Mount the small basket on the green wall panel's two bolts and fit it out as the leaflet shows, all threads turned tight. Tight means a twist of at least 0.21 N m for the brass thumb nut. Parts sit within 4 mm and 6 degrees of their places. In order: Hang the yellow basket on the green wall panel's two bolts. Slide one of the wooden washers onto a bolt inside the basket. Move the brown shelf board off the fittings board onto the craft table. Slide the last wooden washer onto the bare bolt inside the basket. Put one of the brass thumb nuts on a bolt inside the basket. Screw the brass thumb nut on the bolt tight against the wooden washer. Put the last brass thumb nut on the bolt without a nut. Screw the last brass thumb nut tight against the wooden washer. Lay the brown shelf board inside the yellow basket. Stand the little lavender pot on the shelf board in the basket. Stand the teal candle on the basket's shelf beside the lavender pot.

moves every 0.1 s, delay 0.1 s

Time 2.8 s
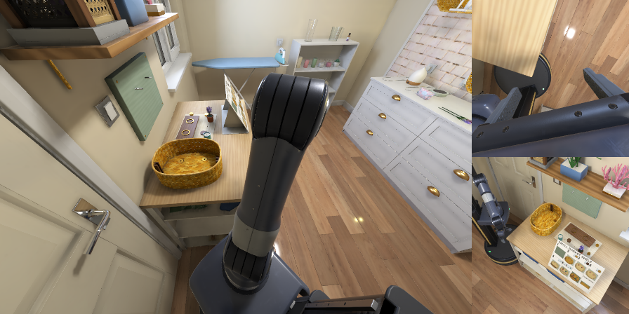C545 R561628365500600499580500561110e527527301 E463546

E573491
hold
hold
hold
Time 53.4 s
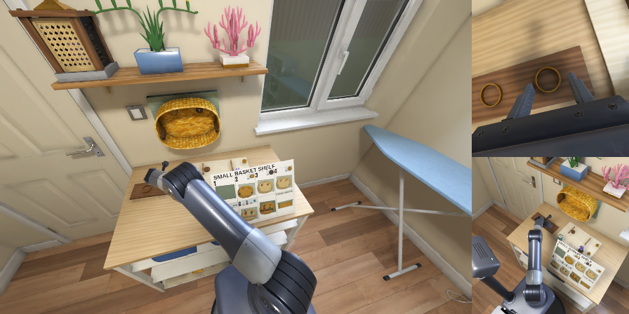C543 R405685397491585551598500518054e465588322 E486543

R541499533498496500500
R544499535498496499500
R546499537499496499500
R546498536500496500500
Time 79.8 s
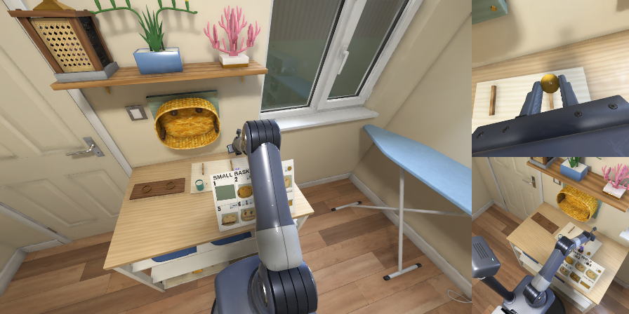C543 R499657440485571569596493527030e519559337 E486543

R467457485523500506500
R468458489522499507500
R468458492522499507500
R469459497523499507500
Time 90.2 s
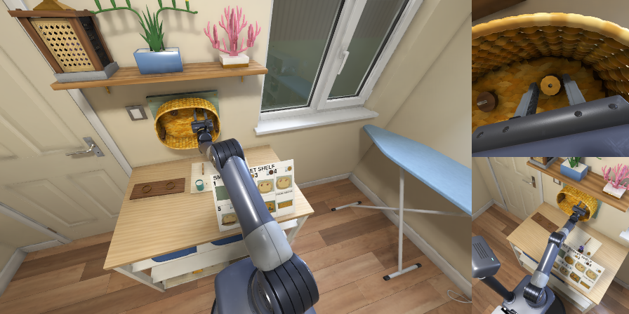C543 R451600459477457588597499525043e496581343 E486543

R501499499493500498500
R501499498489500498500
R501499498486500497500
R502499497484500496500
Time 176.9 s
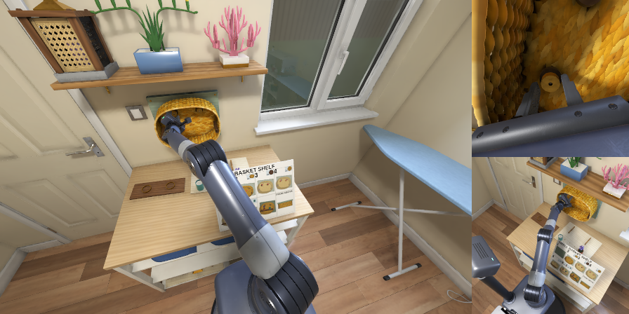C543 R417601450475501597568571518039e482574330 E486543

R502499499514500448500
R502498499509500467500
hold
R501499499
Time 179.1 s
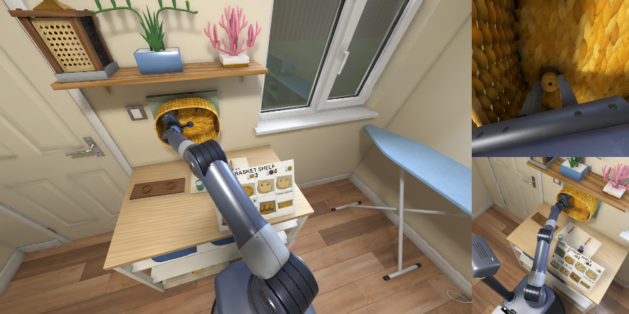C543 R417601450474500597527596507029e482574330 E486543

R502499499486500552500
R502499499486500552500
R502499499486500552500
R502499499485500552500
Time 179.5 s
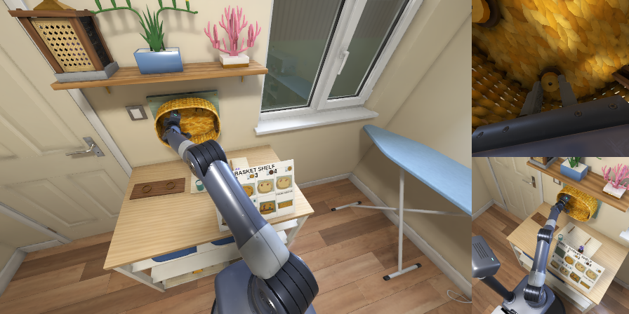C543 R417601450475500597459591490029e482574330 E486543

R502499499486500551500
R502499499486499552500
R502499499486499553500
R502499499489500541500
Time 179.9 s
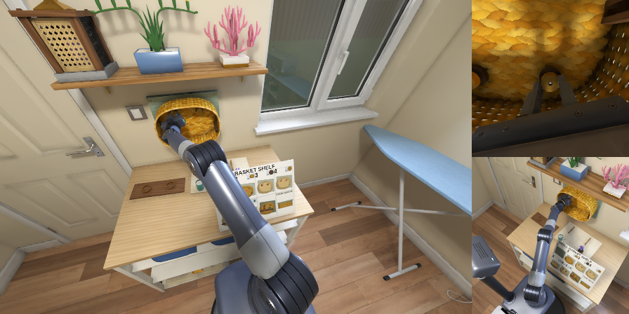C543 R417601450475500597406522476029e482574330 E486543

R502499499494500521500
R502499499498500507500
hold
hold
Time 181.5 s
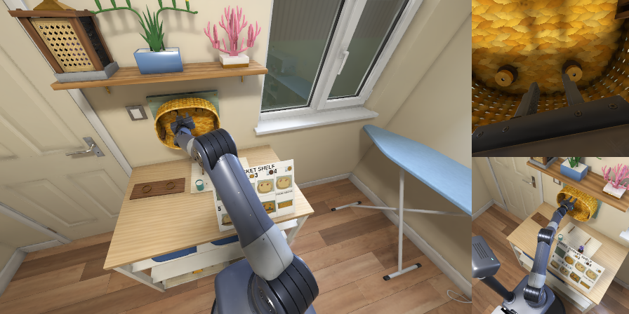C543 R432601446475500597408530476041e489563327 E486543

R540498510510500461500
R539499509510500463500
R531499511508500470500
R518499516505500480500
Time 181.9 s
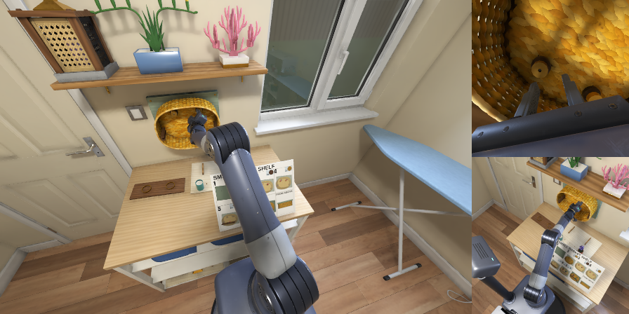C543 R447601450475500597436575483041e497559329 E486543

R507499519503500490500
R501499516
R499498510
R500498503500500500500
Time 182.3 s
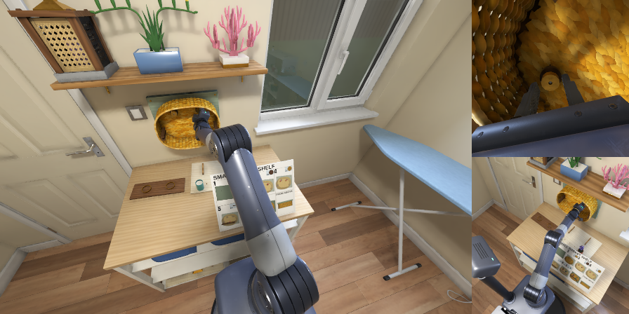C543 R451601458475500597452587487041e499562333 E486543

hold
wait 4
R500499499
hold
hold
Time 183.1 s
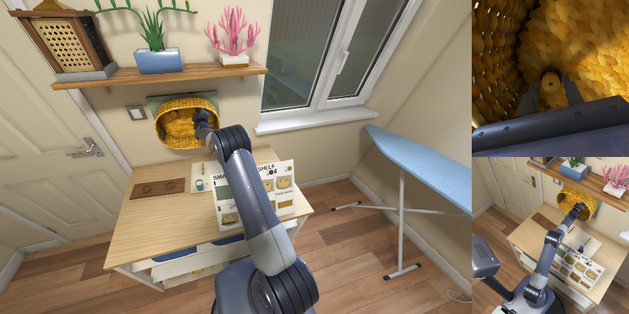C543 R451601459475501597452587487041e499563334 E486543

hold
R501500499500500500460
hold
hold
hold
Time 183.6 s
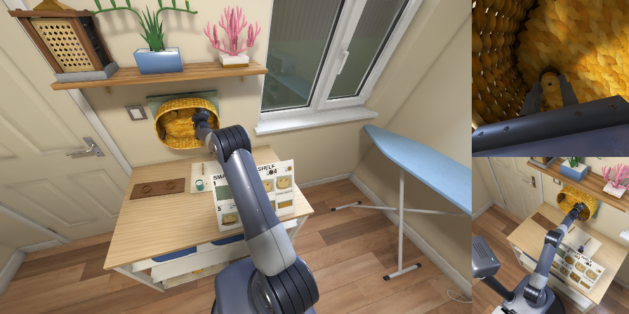C543 R451601459475500597452587487029e499563334 E486543

R501499499498500507500
R501499499495500518500
R501499499495500521500
R501500500497500513500
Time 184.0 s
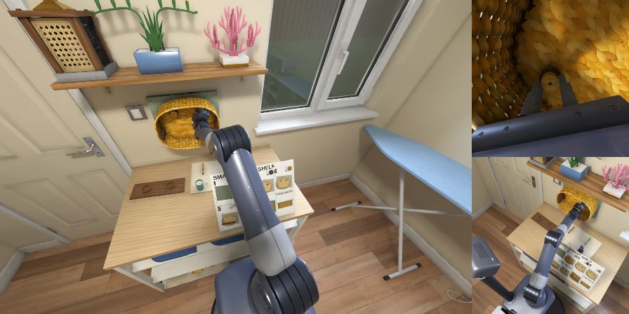C543 R451601459475501597443581485030e499563334 E486543

hold
R501500499499500503500
hold
hold
R501500499499500502516
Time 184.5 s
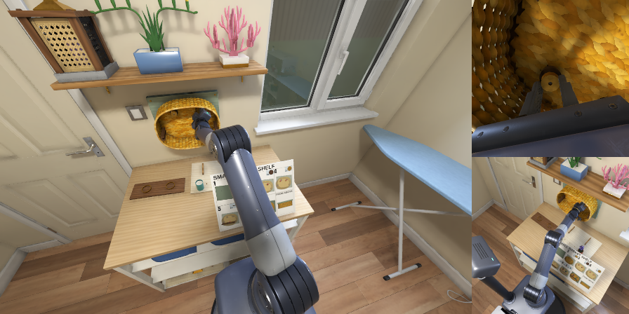C543 R451601459475500597435574483030e499563334 E486543

hold
hold
hold
R502498495
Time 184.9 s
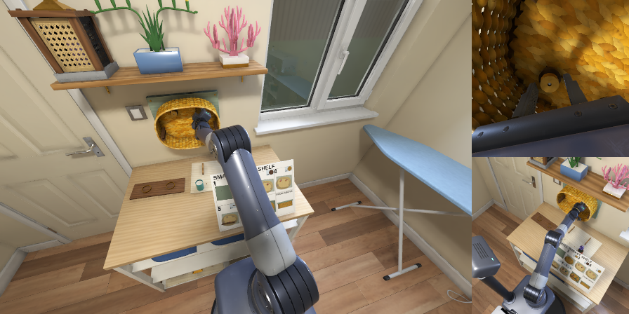C543 R451601459475501597434573483046e499563334 E486543

R504498488
R506498479
R509498470
R510499465
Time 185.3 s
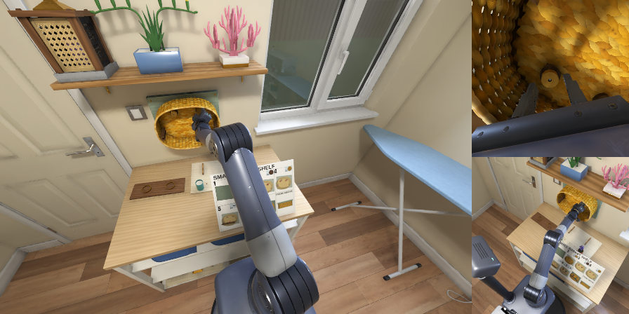C543 R452601454475501597434573483046e500559331 E486543

R510499465
R509499470
R507499479
R505499487
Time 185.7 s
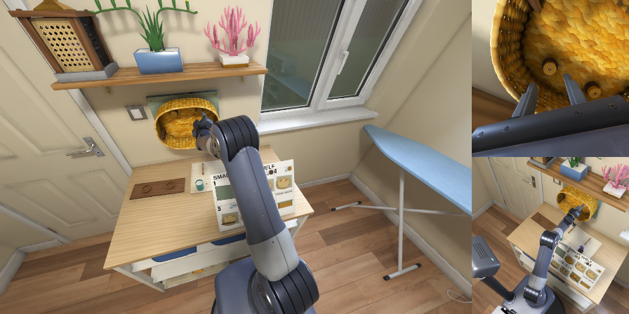C543 R455601441475501597434573483046e502550323 E486543

hold
hold
hold
R501499499
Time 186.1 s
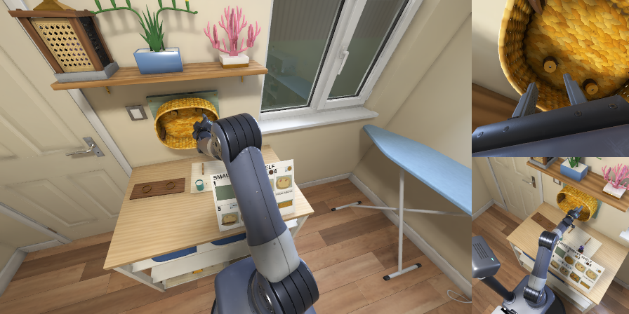C543 R456601437475501597434573483046e503548321 E486543

R502499494500500499522
R504500485500500498500
R504505482499496493500
R502512485498491484500
R500519489499487477500
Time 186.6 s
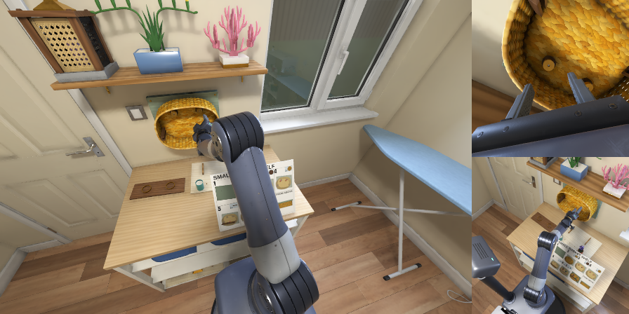C543 R457602432473502596438576481065e504546319 E486543

R498522490501484473500
R497525490502483471500
R496526488503482470500
R495528486504482470500
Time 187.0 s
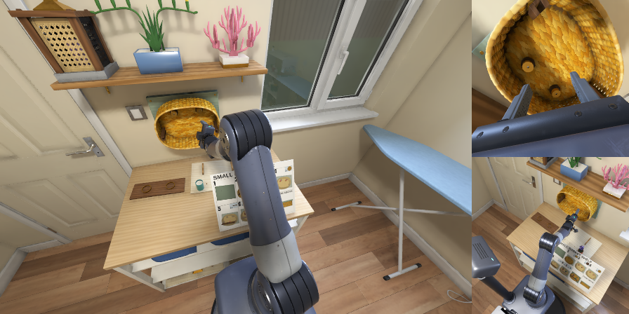C543 R456611428458514589472592472068e508545319 E486543

R494530485504483470500
R493532485503484469500
R493531487504485467500
R492530489504488466500
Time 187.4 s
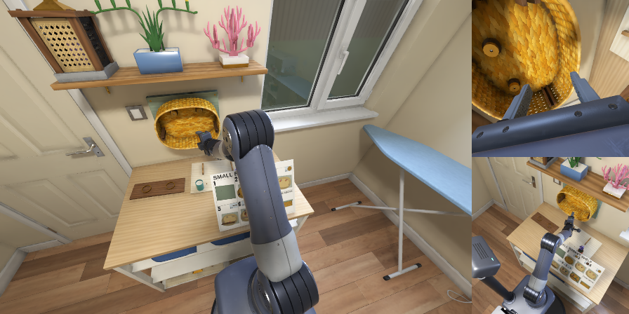C543 R453626422446535577529593477068e509546321 E486543

R491528490503490467500
R490527488502491468500
R490526485501493468500
R489527482500492468500
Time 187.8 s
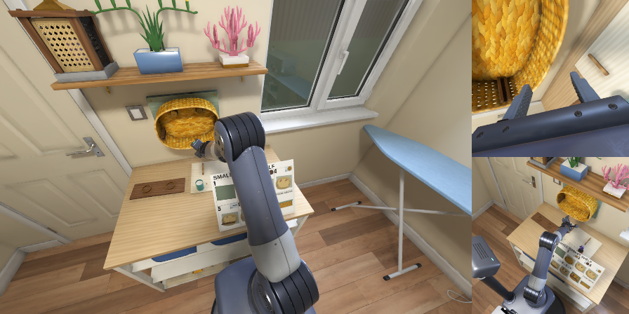C543 R450637418455554571569572489068e503548321 E486543

R490529479500491468500
R492528479501490470500
R494526482503489472500
R497522487504490478500
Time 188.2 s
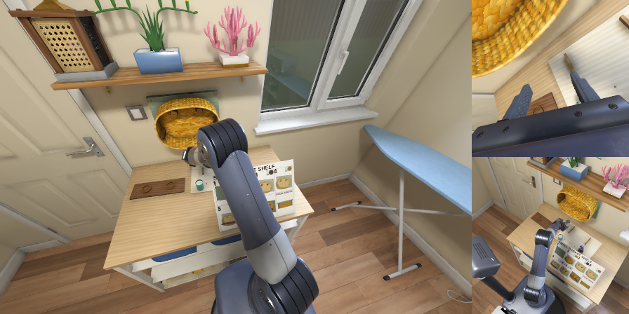C543 R445649410477571567595531500068e494552319 E486543

R499515492504492486500
R500508496503494492500
R500503498
hold
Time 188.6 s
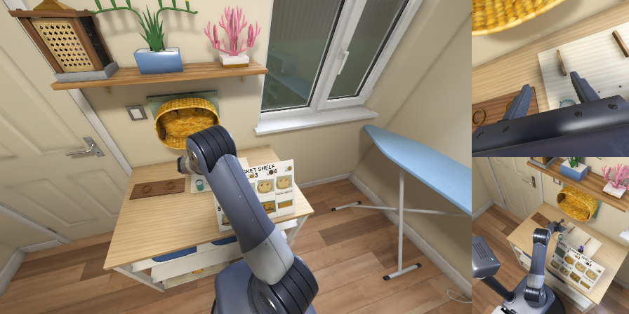C543 R443658406489572569599500516068e488556320 E486543

R501499499500500500500
hold
hold
B500503500
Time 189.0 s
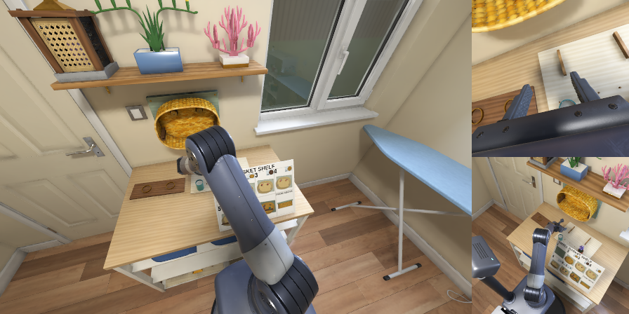C543 R443658406489572569599500517068e488556320 E486543

B500511500
B500522500
B501534500
B501543501
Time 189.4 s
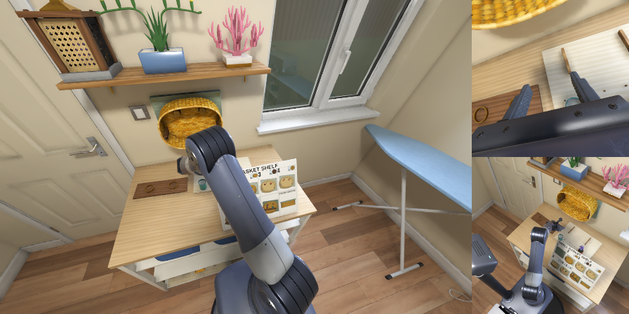C543 R443658406488572569599500517068e487556319 E486543

B500552501
B500559501
R500499499 B501563500
B501564501
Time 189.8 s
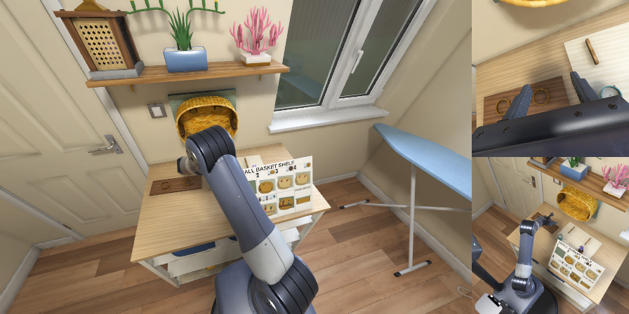C543 R443658406489572569599500517068e491556321 E486543

B501565501
B501563501
B501558500
B501551500
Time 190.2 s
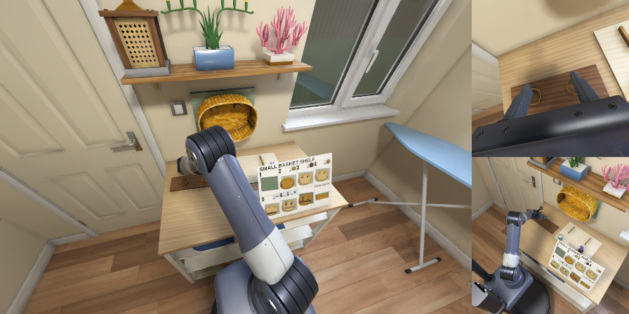C543 R443658406489572569599500517068e491556321 E486543

B500545501
B500534501
B500523500
B500512500
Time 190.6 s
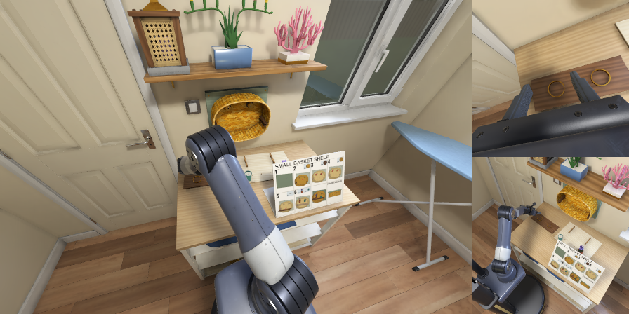C543 R444658406489572569599499516068e490556320 E486543

hold
hold
hold
hold
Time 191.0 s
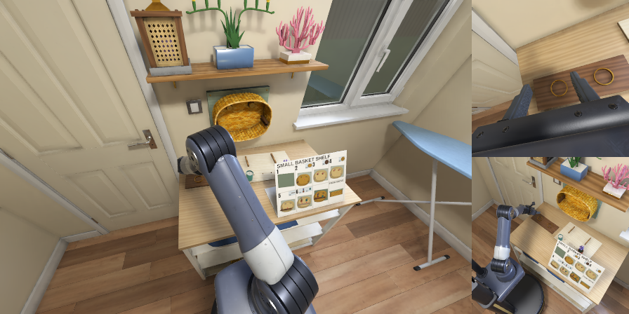C543 R443658406489572569599500516068e488556320 E486543

hold
hold
R501500499
R502508499
R502518498
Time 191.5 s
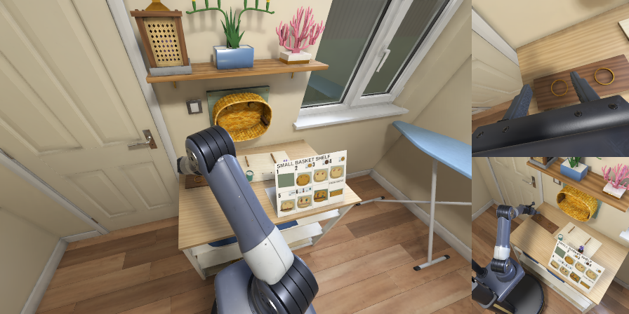C543 R443658406489572569599500517068e488556320 E486543

R503530498501500499500
R503539498
R503542497500500500500
R504540497
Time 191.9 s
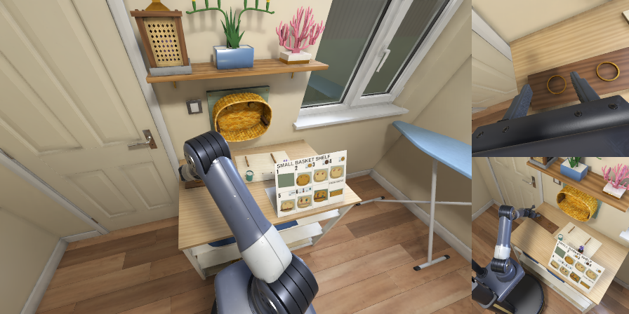C543 R444671405489571569599499517068e484563324 E486543

R503529498500500501500
R502519499499499501500
R502508499
R502502499500500501500
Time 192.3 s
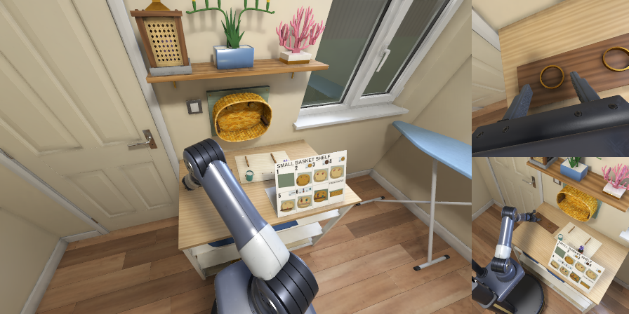C543 R444685404489572569599499517068e481572328 E486543

hold
hold
R499504505
R498510511
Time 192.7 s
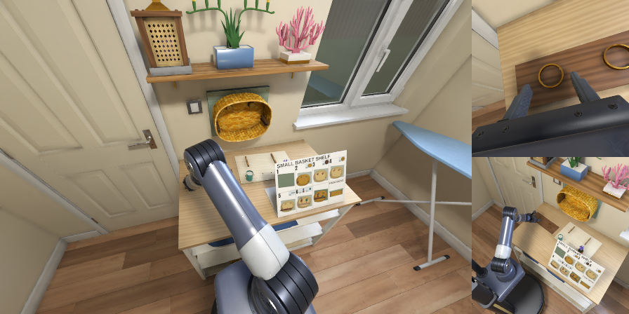C543 R445686404488572568599500517068e481572329 E486543

R498515515
R498516516
R499513513
R500510510
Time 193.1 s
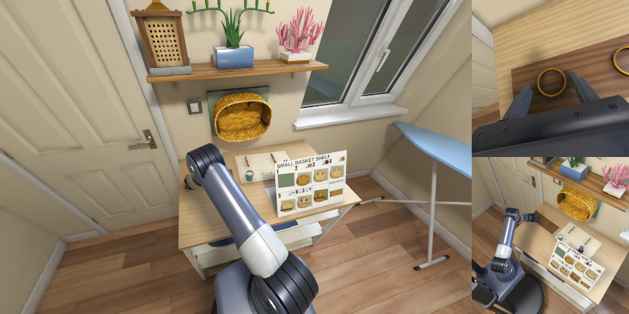C543 R443692410488572568599500517068e480580332 E486543

R500504505
hold
hold
hold
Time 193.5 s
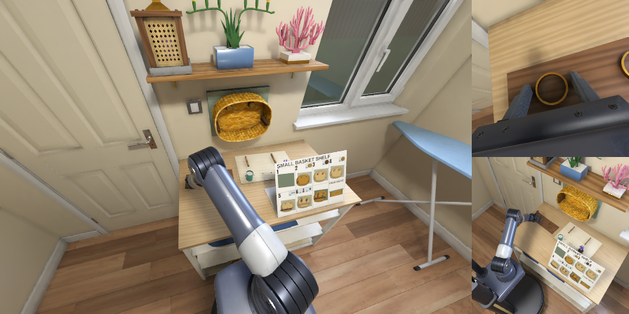C543 R443695413488572568599500517068e480583334 E486543

R501499499500500500460
R501499499500500500460
R501499499500500500460
R501499499500500500460
R501499499500500500490
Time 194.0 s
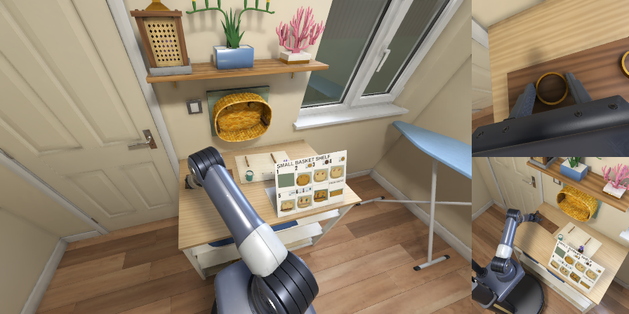C543 R443695413488572568599500517055e480583334 E486543

R501499499500500500490
R501495499500500500490
R501487499
R505476501500500499500
R511467502500501497500
